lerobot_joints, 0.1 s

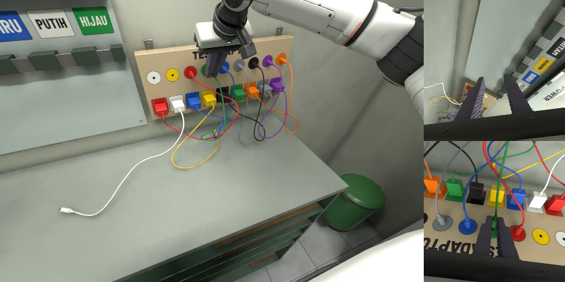R joints 104 40 -87 84 74 -78 46, 662 -239 268, 58 -2 -82, 3 100 0, 11. L joints -27 52 39 121 -72 37 83, 488 360 246, 86 -50 -12, 37 45 81, 40. Torso joints 372. Base. Head -22 43. Camera 147 -31 496, 68 -27 -68, -38 -93 0
{"right_j1.pos": 104.3, "right_j2.pos": 40.2, "right_j3.pos": -87.5, "right_j4.pos": 83.6, "right_j5.pos": 74.4, "right_j6.pos": -78.0, "right_j7.pos": 46.3, "right_grip.pos": 8, "left_j1.pos": -27.3, "left_j2.pos": 52.4, "left_j3.pos": 39.0, "left_j4.pos": 120.8, "left_j5.pos": -71.6, "left_j6.pos": 37.1, "left_j7.pos": 83.4, "left_grip.pos": 31, "t1.pos": 371.9, "forward.pos": 0.0, "left.pos": 0.0, "turn_left.pos": 0.0, "pan.pos": -22.1, "tilt.pos": 43.1}

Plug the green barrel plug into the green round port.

{"right_j1.pos": 104.1, "right_j2.pos": 39.2, "right_j3.pos": -87.3, "right_j4.pos": 81.2, "right_j5.pos": 74.9, "right_j6.pos": -77.8, "right_j7.pos": 44.9, "right_grip.pos": 0, "left_j1.pos": -27.3, "left_j2.pos": 52.4, "left_j3.pos": 39.0, "left_j4.pos": 120.8, "left_j5.pos": -71.6, "left_j6.pos": 37.1, "left_j7.pos": 83.4, "left_grip.pos": 31, "t1.pos": 371.9, "forward.pos": 0.0, "left.pos": 0.0, "turn_left.pos": 0.0, "pan.pos": -22.0, "tilt.pos": 43.1}
